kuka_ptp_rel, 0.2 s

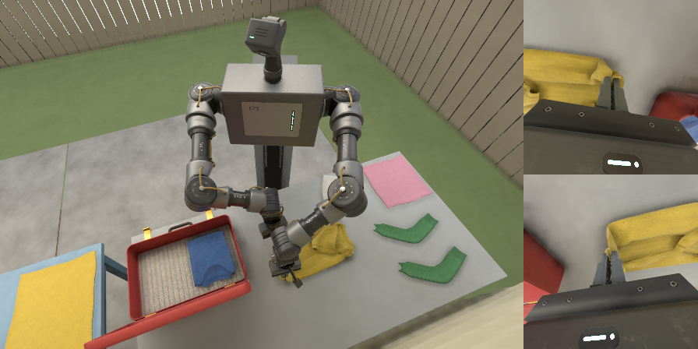R joints 79 -2 -109 98 -68 -30 163, 456 35 80, 28 13 -95, -43 90 0, 4. L joints 86 2 -117 68 -63 2 -2, 585 74 80, 8 3 -100, 32 -95 0, 3. Torso joints 799. Base. Camera 849 35 1146, -57 -7 -82, -7 100 -3

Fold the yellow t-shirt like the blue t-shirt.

R: PTP_REL {A1 0.43, A2 -2.22, A3 1.06, A4 -0.78, A5 -1.50, A6 1.21, A7 1.05}
R: GRIP(2.0)
L: PTP_REL {A1 1.04, A2 2.22, A3 0.30, A4 3.25, A5 -0.18, A6 0.16, A7 -1.15}
L: GRIP(1.4)
